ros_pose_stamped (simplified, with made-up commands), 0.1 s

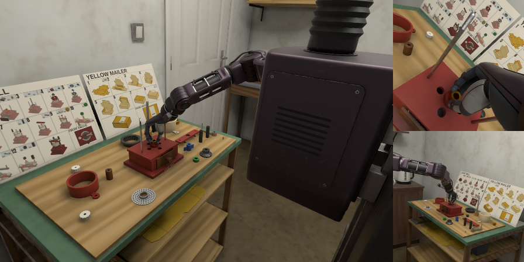R 574 -127 107, -1 7 -100, 97 26 1, 14, tips 12 25 104, 20 50 105, 4 52 105, -9 36 47, -18 35 43. Base. Camera -18 387 523, 55 -72 -43, -78 -62 5
pose: {position: {x: 0.5738, y: -0.1272, z: 0.1065}, orientation: {x: -0.609, y: -0.793, z: -0.027, w: 0.025}}
gripper: {position: 0.0140}
thumb: {thumb_x: 0.0119, thumb_y: 0.0246, thumb_z: 0.1044}
index: {index_x: 0.0202, index_y: 0.0503, index_z: 0.1055}
middle: {middle_x: 0.0043, middle_y: 0.0521, middle_z: 0.1047}
ring: {ring_x: -0.0089, ring_y: 0.0361, ring_z: 0.0471}
little: {little_x: -0.0183, little_y: 0.0347, little_z: 0.0428}
base: {forward: 0.0000, left: 0.0000, turn_left: 0.000}

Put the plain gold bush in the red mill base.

pose: {position: {x: 0.5737, y: -0.1270, z: 0.1064}, orientation: {x: -0.609, y: -0.793, z: -0.027, w: 0.025}}
gripper: {position: 0.0222}
thumb: {thumb_x: 0.0119, thumb_y: 0.0196, thumb_z: 0.1044}
index: {index_x: 0.0202, index_y: 0.0553, index_z: 0.1055}
middle: {middle_x: 0.0043, middle_y: 0.0571, middle_z: 0.1047}
ring: {ring_x: -0.0091, ring_y: 0.0363, ring_z: 0.0470}
little: {little_x: -0.0177, little_y: 0.0340, little_z: 0.0434}
base: {forward: 0.0002, left: -0.0002, turn_left: 0.000}
